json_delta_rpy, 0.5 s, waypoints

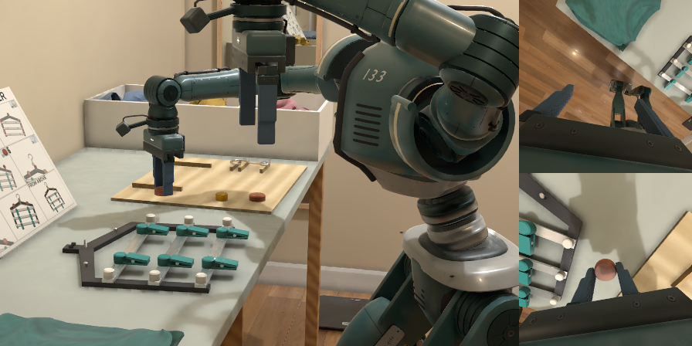R 423 -402 68, 0 0 -100, 30 -95 0, 37. L 371 330 346, 0 0 -100, 0 -100 0, 110. Base. Camera 585 1377 556, -20 -95 -25, -98 20 2

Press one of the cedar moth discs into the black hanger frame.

{"right": {"position": {"x": 84.8, "y": 89.8, "z": 0.0}, "rotation": {"roll": -0.1, "pitch": -0.1, "yaw": 0.6}, "grip": 0.25}, "left": {"position": {"x": 0.7, "y": -0.5, "z": -0.5}}, "base": {"forward": -0.1, "left": -0.1, "turn_left": 0.0}}
